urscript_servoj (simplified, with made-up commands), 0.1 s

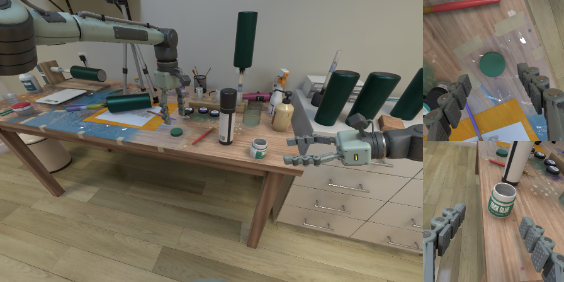R joints -29 92 13 113 -24 36 -84, 513 -251 761, 43 81 -41, 88 -47 -1, 78. L joints 109 10 -124 48 124 -82 88, 712 106 777, 1 1 -100, -84 54 0, 68. Torso joints 193. Camera 155 -4 1068, 80 -4 -60, -5 -100 0
right: servoj([-0.5079, 1.5987, 0.2187, 1.9716, -0.4245, 0.6349, -1.4592])
right: rq_move(84)
left: servoj([1.9087, 0.1717, -2.1569, 0.8410, 2.1572, -1.4342, 1.5315])
left: rq_move(105)
set_torso([0.193])

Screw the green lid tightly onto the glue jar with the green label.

right: servoj([-0.5124, 1.5485, 0.1810, 2.0267, -0.3852, 0.4824, -1.5105])
left: servoj([1.9097, 0.1727, -2.1569, 0.8426, 2.1569, -1.4337, 1.5320])
